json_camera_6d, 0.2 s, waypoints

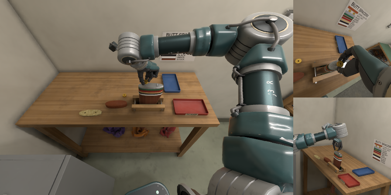R -4 -83 539, -2 66 75, 61 -59 53, 19, tips 15 28 125, 24 62 126, 6 62 125, -10 42 60, -21 40 54. Base. Head -18 48. Camera 1365, 1 -66 -75
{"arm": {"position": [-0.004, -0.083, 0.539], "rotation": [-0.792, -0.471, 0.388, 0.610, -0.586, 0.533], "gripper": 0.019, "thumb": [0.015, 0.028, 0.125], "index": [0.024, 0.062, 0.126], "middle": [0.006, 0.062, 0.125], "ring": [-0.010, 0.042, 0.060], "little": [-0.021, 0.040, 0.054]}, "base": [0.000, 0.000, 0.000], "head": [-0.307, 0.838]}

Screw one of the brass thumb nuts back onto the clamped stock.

{"arm": {"position": [-0.005, -0.084, 0.540], "rotation": [-0.792, -0.472, 0.388, 0.610, -0.586, 0.533], "gripper": 0.005, "thumb": [0.016, 0.031, 0.124], "index": [0.023, 0.058, 0.125], "middle": [0.006, 0.063, 0.125], "ring": [-0.010, 0.041, 0.062], "little": [-0.021, 0.039, 0.056]}, "base": [0.000, 0.000, 0.000], "head": [-0.306, 0.837]}
